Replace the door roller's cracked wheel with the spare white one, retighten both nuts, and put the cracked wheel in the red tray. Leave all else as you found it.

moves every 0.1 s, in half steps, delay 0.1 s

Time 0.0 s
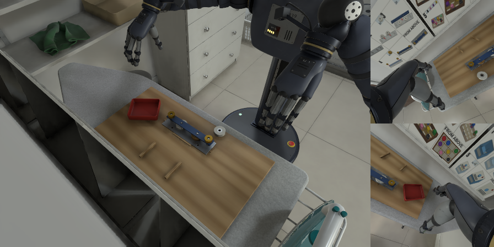C551 R460618422500600500432500426096t515488623i521606624m504606625r487607622l472604602e467611509 L549605344500600500568500574096t515512623i521394624m504394625r487393622l472396602e621613345

hold
R500494500 L500494500
R500482500e500482500 L500482500e500482500
R500464500e500464500 L500464500e500464500
R502450501e500454498 L500450502e498452500
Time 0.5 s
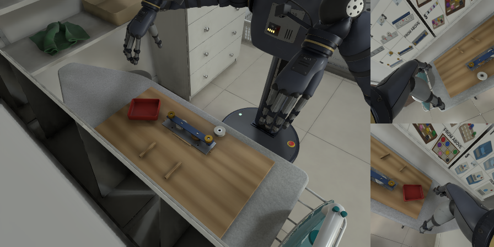C551 R460615422500600500432500426096t515488623i521606624m504606625r487607622l472604602e467609509 L548603344500600500568500574096t515512623i521394624m504394625r487393622l472396602e620611345

R502448501e500454498 L502448501e498452500
R500450500e500452498 L500450500e498452500
R500452498e500452500 L500452500e500454500
R500460500e500456502 L500460500e502458500
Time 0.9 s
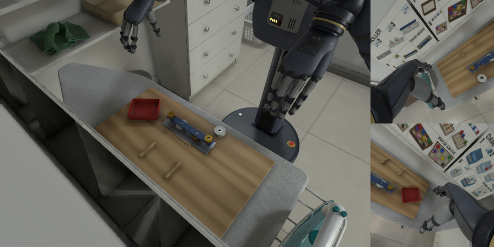C551 R460603422500600500432500426096t515488623i521606624m504606625r487607622l472604602e467596509 L549590344500600500568500574096t515512623i521394624m504394625r487393622l472396602e620598345

R500476500e501468506 L500476500e506472501
Re501488504
R500500500
hold
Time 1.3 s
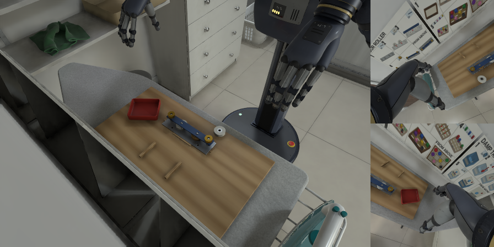C551 R460600422500600500432500426096t515488623i521606624m504606625r487607622l472604602e467593509 L549588344500600500568500574096t515512623i521394624m504394625r487393622l472396602e621595345

hold
hold
B503500503
B514500512
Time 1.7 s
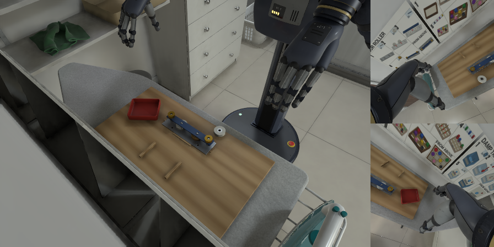C551 R460599422500600500432500426096t515488623i521606624m504606625r487607622l472604602e467593509 L549587344500600500568500574096t515512623i521394624m504394625r487393622l472396602e621595345

B530501526
R495504489 L496504491 B544502539
L496508484 B551502546
B553502546
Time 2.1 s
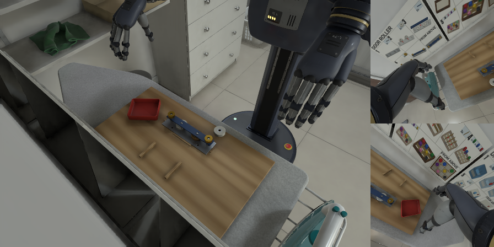C551 R457599400500600499439500421096t515488623i521606624m504606625r487607622l472604602e458593491 L552587330500600500561500579096t515512623i521394624m504394625r487393622l472396602e622595338

B548502542
B538501533
B523501519
L500496508
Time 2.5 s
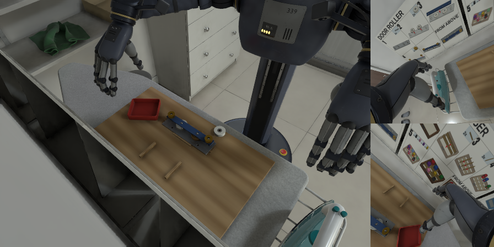C551 R454600368500600500448500414096t515488623i521606624m504606625r487607622l472604602e445593458 L557588309500600500552500585096t515512623i521394624m504394625r487393622l472396602e627595326

R501496512
R503496512
hold
hold
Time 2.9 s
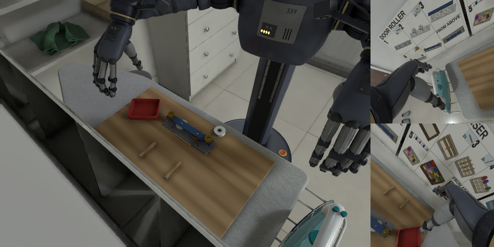C551 R454599369500600500448500414096t515488623i521606624m504606625r487607622l472604602e444593455 L557587310500600500552500586096t515512623i521394624m504394625r487393622l472396602e627595325

R499502494
hold
hold
hold
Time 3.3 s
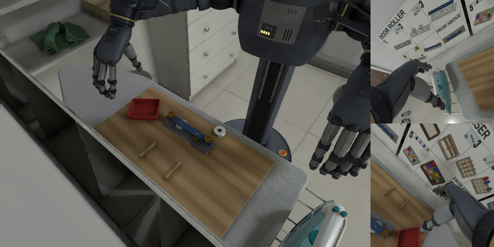C551 R454600368500600500449500414096t515488623i521606624m504606625r487607622l472604602e444593455 L557587309500600500552500586096t515512623i521394624m504394625r487393622l472396602e627595325

hold
hold
Lr500501500
Li501500500m501500500r500518501l500505503
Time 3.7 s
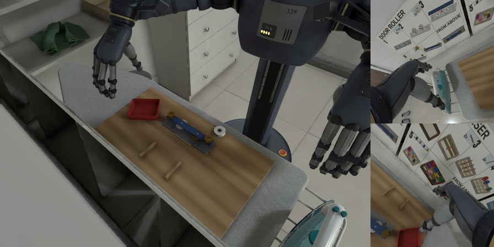C551 R454600368500600500449500414096t515488623i521606624m504606625r487607622l472604602e444593455 L557587309500600500551500586096t515512623i521394624m504394625r487393622l472396602e627595325

Li502500500r501547490l503533506
Li502500500m502500500r502562461l507560489
Lr502543450l507556460
Lr501516459l502528455
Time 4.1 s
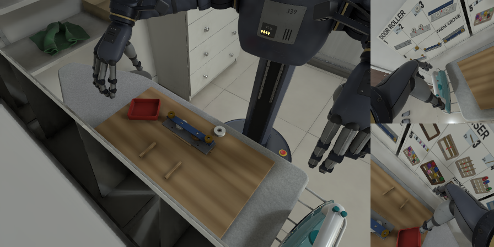C551 R454600368500600500449500414096t515488623i521606624m504606625r487607622l472604602e444593455 L557587309500600500551500586096t515512623i523394624m506394625r489458586l478457590e627595325

Ll501505473
Lr501500494l501499492
Lr501500498l501500498
Rr500499500 Ll501500498
Ri501500500m501500500r500482501l500495503 Lr500500499l500500498
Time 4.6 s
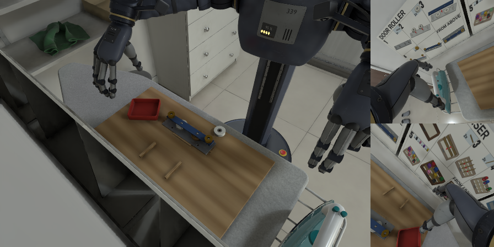C551 R454600368500600500449500414096t515488623i521606624m504606625r487607622l472604602e444593455 L557587309500600500551500586096t515512623i523394624m506394625r490459567l479462563e627595325

Ri502500500r501452490l503467506 Ll500500498
Ri502500500m502500500r502438461l507440489
Rr502458450l507444460
Rr501484463l502472455 Ll500499499
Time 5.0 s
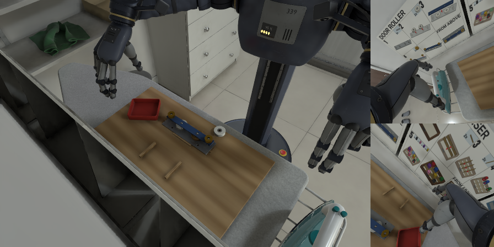C551 R454600368500600500449500414096t515488623i523605624m505606625r488556608l476567607e444593455 L557587309500600500551500586096t515512623i523394624m506394625r490460566l479462561e627595325

Rr501498482l501495473
hold
Rr500500495l501500498
R502500500500500498500r500500498l501500498
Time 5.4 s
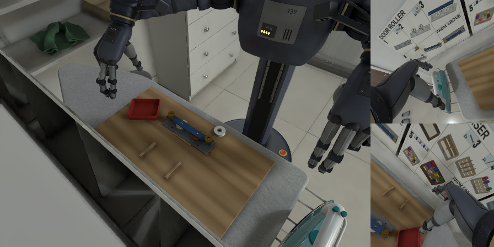C551 R454600368500600500449500414096t515488623i523606624m506606625r490540569l479538563e444593455 L557587309500600500551500586096t515512623i523394624m506394625r490460566l479461560e627595325

R508504498499500494500r500500498
R515508494497502488500l500500498e499498504
R525510492494502483500e499496506
R532512488493504477500e498496511
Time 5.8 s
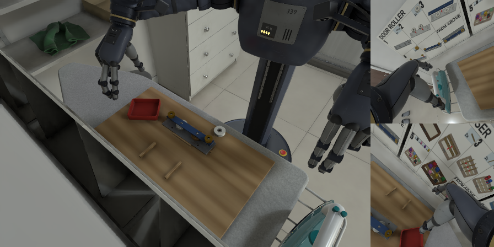C551 R456601367504600499448501414096t515488623i523606624m506606625r490540566l479538561e444593455 L557587309500600500551500586096t515512623i523394624m506394625r490460566l479461560e627595325

R542516488493506469500l500501499e498496511
R551516488493508461500e499496513
R559512488493512452500e498494517
R565508489493516444500e498494519
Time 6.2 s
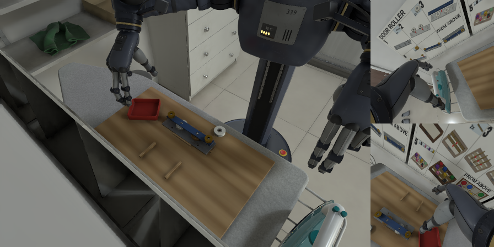C551 R466603365526596493446509416096t515488623i523606624m506606625r490540566l479539560e443592457 L557587309500600500552500586096t515512623i523394624m506394625r490460566l479461560e627595325

R570500490493518436500e498494525
R574488491495522427500e498488525
R574476493497528418500e499488529
R570460492501534409500e499488529
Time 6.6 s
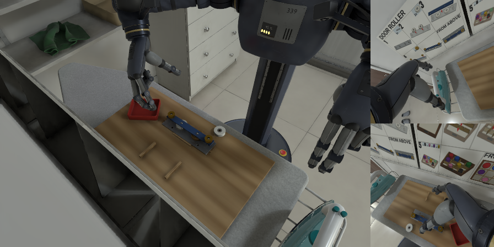C551 R482603362564575484444531423096t515488623i523606624m506606625r490540566l479539560e443590461 L557587309500600500551500586096t515512623i523394624m506394625r490460566l479461560e627595325

R558442493506538402500e499484537
R543428492508540395500e499482539
R524414490512544386500e501480539
R500412490517548381500e501486541
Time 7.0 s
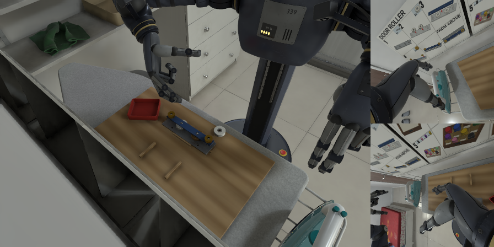C551 R497587359591509460466573441096t515488623i523606624m506606625r490540566l479539560e443586470 L557587309500600500551500586096t515512623i523394624m506394625r490460566l479461560e627595325

R473412490520548376500e504486544 Le498498500
R447420492523548369500e507486546 Le498502500
R421434494526550365500e509488547
R401454499525550363500e511492547
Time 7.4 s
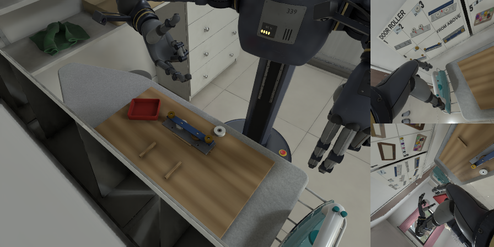C551 R488567356548449428527586457096t515488623i523606624m506606625r490540566l479539560e444583480 L557587309500600500551500586096t515512623i523394624m506394625r490460566l479461560e627595325

R385476509523550361500e511494549
R377502519520550360500e512496544
R376528531515550361500e515500546
R372558542515556355500e517500545
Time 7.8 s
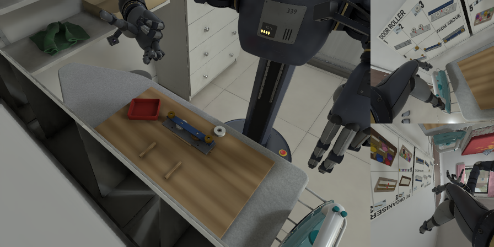C551 R461563357467455417577539449096t515488623i523606624m506606625r490540566l479539560e446582489 L557587309500600500551500586096t515512623i523394624m506394625r490460566l479461560e627595325

R388574557511556362500e516504543
R411588566507556373500e517506539
R429600572505556382500e517508537
R450606577505558390500e516508533
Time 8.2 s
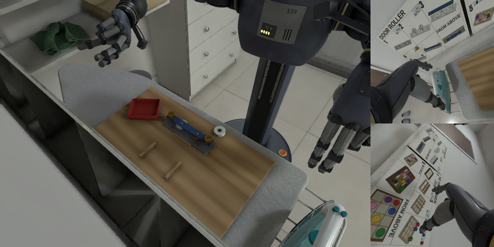C551 R438580368424515437559477423096t515488623i523606624m506606625r490540566l479539560e449582496 L557587309500600500552500586096t515512623i523394624m506394625r490460566l479461560e627595325

R470608581504558396500
R490604580505558406500
R504596579507556416500
R518586576507552424500e511510522
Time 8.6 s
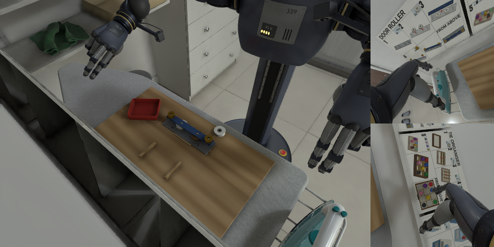C551 R431605386439573469495457410096t515488623i523606624m506606625r490540566l479539560e452584503 L557587309500600500552500586096t515512623i523394624m506394625r490460566l479461560e627595325

R525576570507548435500
R531564563510544444500e510516514 Le499500502
R531552554509538453500e509512510
R529540546509532461500e509510510
